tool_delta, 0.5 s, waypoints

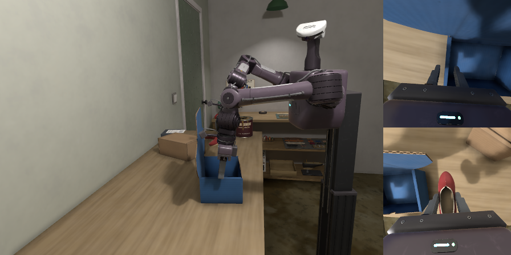R 134 335 1219, -20 98 2, 11 0 99, 41. L 90 393 877, -15 99 2, 11 0 99, 34. Base. Camera 519, -1 23 97, 100 5 0

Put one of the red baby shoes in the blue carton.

R500500499500500500495 L491498556500500500500 B500500500
